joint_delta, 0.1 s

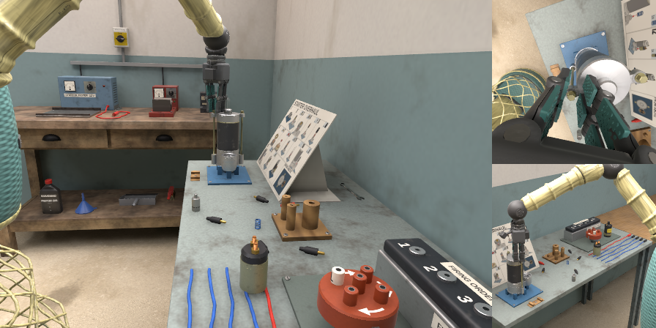R joints 137 11 39 88 -36 -65 10, 788 -7 246, 0 1 -100, 54 -84 -1, 21. Torso joints 564. Base. Camera 243 -1064 392, 52 81 -29, 85 -53 3

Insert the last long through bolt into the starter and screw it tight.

R488513524500476487405500 B500500500
